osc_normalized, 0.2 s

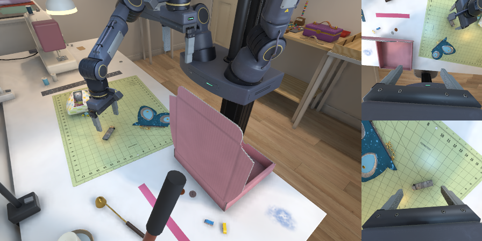R 622 -59 85, 0 0 -100, 85 53 0, 100. L 410 124 379, 0 0 -100, 0 -100 0, 100. Base. Camera 768 610 621, -47 -60 -65, -80 60 2

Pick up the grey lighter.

[0.003, 0.006, -0.025, 0.000, 0.000, 0.000, -0.82, 0.000, 0.000, 0.000, 0.000, 0.000, 0.000, -0.82, 0.000, 0.000, 0.000]
